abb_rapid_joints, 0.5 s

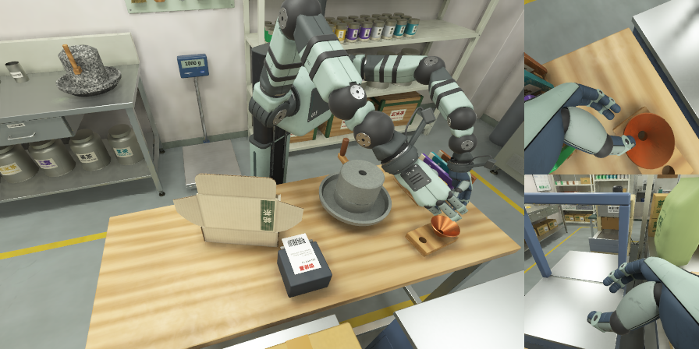R joints 162 5 -20 105 -23 0 50, 604 -269 368, 48 58 -65, 77 -64 0, 38, tips 13 14 104, 20 65 106, 6 65 106, -9 34 55. L joints 104 18 61 71 49 -7 49, 642 68 105, 19 -73 -66, -39 -67 63, 34, tips 12 -16 105, 20 -62 106, 5 -63 105, -8 -34 55. Torso joints 708. Base. Camera 584 -757 747, -51 52 -68, 71 71 0
T_ROB_R: MoveAbsJ [162.0,4.7,-20.4,105.0,-23.4,0.1,50.0], vmax, fine, tool0;
T_ROB_R: g_MoveTo 38.1;
T_ROB_R: Set_thumb [12.6,14.1,104.3];
T_ROB_R: Set_index [20.2,64.7,105.6];
T_ROB_R: Set_middle [5.6,64.9,105.6];
T_ROB_R: Set_ring [-8.6,33.8,55.5];
T_ROB_L: MoveAbsJ [104.5,17.6,60.9,71.2,48.7,-7.3,48.9], vmax, fine, tool0;
T_ROB_L: g_MoveTo 34.1;
T_ROB_L: Set_thumb [12.5,-15.7,105.0];
T_ROB_L: Set_index [19.6,-62.3,105.6];
T_ROB_L: Set_middle [5.1,-62.5,105.2];
T_ROB_L: Set_ring [-8.4,-33.9,55.5];
Set_torso [708.2];
Set_base [0.0,0.0,0.0];

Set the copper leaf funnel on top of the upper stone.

T_ROB_R: MoveAbsJ [161.9,4.7,-20.4,104.9,-23.4,0.1,50.0], vmax, fine, tool0;
T_ROB_R: g_MoveTo 38.5;
T_ROB_R: Set_thumb [12.7,13.8,104.3];
T_ROB_R: Set_index [20.2,64.8,105.6];
T_ROB_R: Set_middle [5.6,64.9,105.4];
T_ROB_R: Set_ring [-8.6,33.8,54.9];
T_ROB_L: MoveAbsJ [103.1,16.2,60.5,69.0,47.9,-7.7,48.5], vmax, fine, tool0;
T_ROB_L: g_MoveTo 27.5;
T_ROB_L: Set_thumb [12.5,-21.7,104.0];
T_ROB_L: Set_index [19.6,-58.4,105.6];
T_ROB_L: Set_middle [5.1,-59.5,105.1];
T_ROB_L: Set_ring [-8.4,-33.8,55.9];
Set_base [-0.1,-0.1,0.0];
